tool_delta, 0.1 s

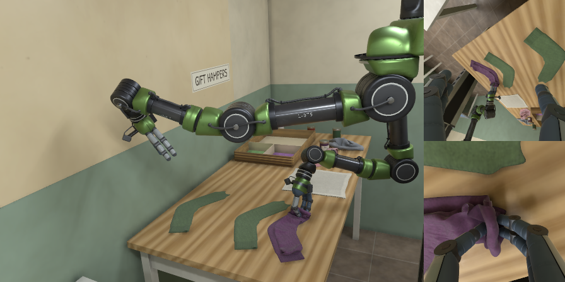R 305 702 1212, -1 100 0, 75 1 66, 12, tips 0 -17 145, 12 12 147, -12 13 147. L -187 353 1060, 47 88 -1, -37 21 91, 126, tips 0 75 145, 12 -74 146, -12 -74 146. Base. Camera 1500, -2 29 96, 100 8 0

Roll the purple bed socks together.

R500498503499500500493t500503500i500495500m500495500 L500500500t500500500i500500500m500500500 B500500500
